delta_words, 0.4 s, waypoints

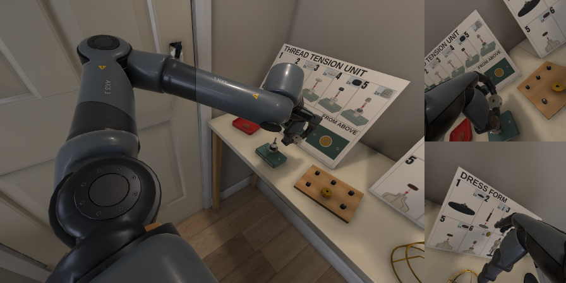R 513 244 154, 0 100 0, 98 0 22, 96, tips 17 -13 122, 29 106 123, 6 107 125, -18 107 121. L 243 365 407, 1 100 -1, -82 0 -58, 14, tips 17 -26 108, 26 -67 108, 6 -45 64, -13 -42 57. Camera 471, 0 67 74, 100 0 0

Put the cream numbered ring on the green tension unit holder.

R right 0 L left 43 down 10 away 35 ccw 4 tipleft 1 close 14t501494498i500505498m500500500r500501501
